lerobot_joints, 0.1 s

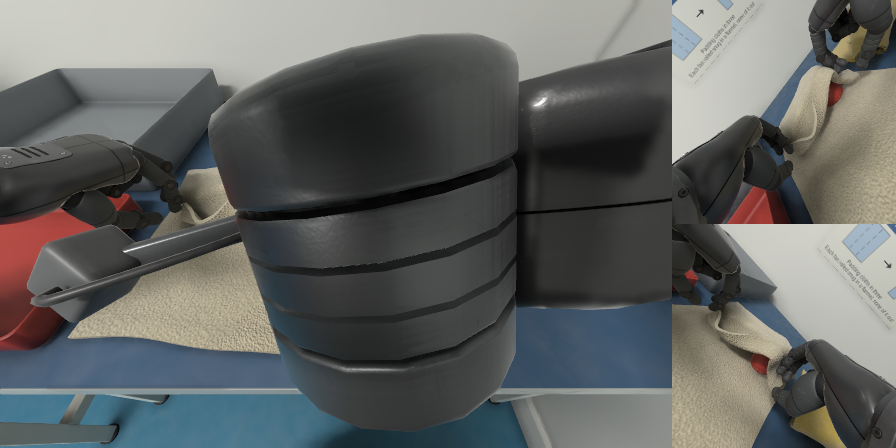R joints 149 19 -90 122 -117 87 -90, 534 36 830, 34 1 -94, 91 27 33, 17, tips 17 32 123, 23 67 125, 7 62 125, -9 40 60, -21 39 55. L joints 141 74 -85 135 72 -66 42, 542 224 819, 34 0 -94, -86 40 -31, 11, tips 14 -37 122, 24 -60 125, 6 -68 124, -10 -41 60, -22 -41 54. Torso joints 20. Base. Head 0 20. Camera 332 2 1032, 66 0 -75, 0 -100 0
{"right_j1.pos": 148.5, "right_j2.pos": 18.6, "right_j3.pos": -89.6, "right_j4.pos": 121.9, "right_j5.pos": -117.2, "right_j6.pos": 86.7, "right_j7.pos": -90.5, "right_grip.pos": 18, "right_thumb_x.pos": 16.8, "right_thumb_y.pos": 32.2, "right_thumb_z.pos": 123.4, "right_index_x.pos": 23.3, "right_index_y.pos": 66.6, "right_index_z.pos": 125.2, "right_middle_x.pos": 6.9, "right_middle_y.pos": 62.3, "right_middle_z.pos": 125.4, "right_ring_x.pos": -9.5, "right_ring_y.pos": 40.1, "right_ring_z.pos": 60.4, "right_little_x.pos": -21.2, "right_little_y.pos": 39.2, "right_little_z.pos": 54.8, "left_j1.pos": 141.2, "left_j2.pos": 73.9, "left_j3.pos": -84.8, "left_j4.pos": 134.8, "left_j5.pos": 72.0, "left_j6.pos": -66.1, "left_j7.pos": 41.6, "left_grip.pos": 12, "left_thumb_x.pos": 14.0, "left_thumb_y.pos": -37.4, "left_thumb_z.pos": 121.9, "left_index_x.pos": 24.3, "left_index_y.pos": -59.8, "left_index_z.pos": 125.2, "left_middle_x.pos": 5.6, "left_middle_y.pos": -67.6, "left_middle_z.pos": 124.1, "left_ring_x.pos": -9.8, "left_ring_y.pos": -41.3, "left_ring_z.pos": 59.5, "left_little_x.pos": -22.2, "left_little_y.pos": -40.6, "left_little_z.pos": 54.5, "t1.pos": 19.7, "forward.pos": 0.0, "left.pos": 0.0, "turn_left.pos": 0.0, "pan.pos": 0.1, "tilt.pos": 19.9}

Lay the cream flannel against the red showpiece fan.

{"right_j1.pos": 148.6, "right_j2.pos": 18.4, "right_j3.pos": -89.4, "right_j4.pos": 122.1, "right_j5.pos": -116.4, "right_j6.pos": 86.8, "right_j7.pos": -90.8, "right_grip.pos": 56, "right_thumb_x.pos": 14.4, "right_thumb_y.pos": 12.8, "right_thumb_z.pos": 124.2, "right_index_x.pos": 24.1, "right_index_y.pos": 81.5, "right_index_z.pos": 125.5, "right_middle_x.pos": 5.9, "right_middle_y.pos": 80.8, "right_middle_z.pos": 124.6, "right_ring_x.pos": -9.6, "right_ring_y.pos": 40.4, "right_ring_z.pos": 63.2, "right_little_x.pos": -21.4, "right_little_y.pos": 39.5, "right_little_z.pos": 56.1, "left_j1.pos": 141.6, "left_j2.pos": 74.1, "left_j3.pos": -84.3, "left_j4.pos": 135.2, "left_j5.pos": 73.6, "left_j6.pos": -67.0, "left_j7.pos": 41.5, "left_grip.pos": 49, "left_thumb_x.pos": 14.8, "left_thumb_y.pos": -15.8, "left_thumb_z.pos": 124.5, "left_index_x.pos": 24.7, "left_index_y.pos": -76.9, "left_index_z.pos": 125.7, "left_middle_x.pos": 6.5, "left_middle_y.pos": -78.8, "left_middle_z.pos": 125.3, "left_ring_x.pos": -9.8, "left_ring_y.pos": -40.3, "left_ring_z.pos": 65.8, "left_little_x.pos": -21.6, "left_little_y.pos": -40.1, "left_little_z.pos": 56.3, "t1.pos": 19.7, "forward.pos": 0.0, "left.pos": 0.0, "turn_left.pos": 0.0, "pan.pos": 0.0, "tilt.pos": 19.9}
